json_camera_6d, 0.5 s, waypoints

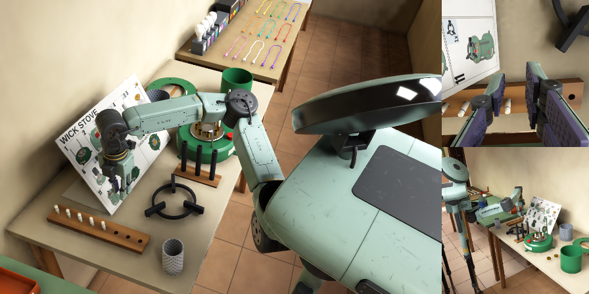R -301 128 1061, -10 73 67, 92 32 -22, 22. Base. Camera 959, 10 -73 -67
{"arm": {"position": [-0.301, 0.128, 1.061], "rotation": [0.375, -0.598, 0.708, 0.922, 0.322, -0.216], "gripper": 0.022}, "base": [0.000, 0.000, 0.000]}

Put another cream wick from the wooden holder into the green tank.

{"arm": {"position": [-0.348, 0.190, 1.022], "rotation": [0.423, -0.577, 0.699, 0.900, 0.356, -0.250], "gripper": 0.022}, "base": [0.000, 0.000, 0.000]}
